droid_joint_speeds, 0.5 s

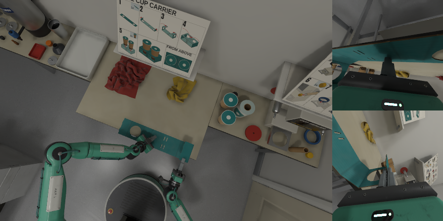R joints 14 30 -44 118 -47 -53 -8, 609 -161 902, 100 0 0, 0 -16 99, 2. L joints 93 25 -129 99 23 -32 -86, 670 58 798, 61 -36 -71, 50 87 -1, 0. Torso joints 608. Base. Camera 662 -25 1973, 18 7 -98, 37 -93 0

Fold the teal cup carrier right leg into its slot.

[0.27, -0.10, -0.44, -0.15, -0.13, -0.29, -1.01, 1.00, 0.00, 0.00, 0.00, 0.00, 0.00, 0.00, 0.00, 1.00, 0.001, 0.000, 0.000, 0.000]
